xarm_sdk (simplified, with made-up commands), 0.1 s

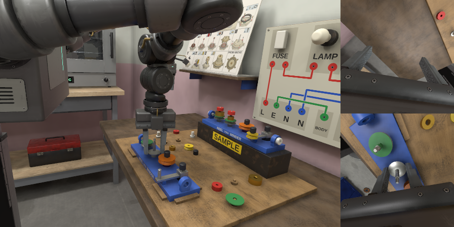R 402 -132 50, 0 0 -100, 100 -8 0, 38. L 546 261 175, 0 0 -100, -64 -77 0, 110. Camera 271 -692 316, 29 92 -26, 96 -29 5
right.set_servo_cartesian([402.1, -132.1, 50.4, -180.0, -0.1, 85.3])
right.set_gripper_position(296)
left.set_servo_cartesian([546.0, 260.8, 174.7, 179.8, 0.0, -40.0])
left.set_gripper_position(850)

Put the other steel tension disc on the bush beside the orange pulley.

right.set_servo_cartesian([402.4, -131.1, 50.2, -179.9, -0.1, 85.3])
right.set_gripper_position(373)
left.set_servo_cartesian([546.2, 260.9, 174.7, 179.8, 0.0, -40.0])
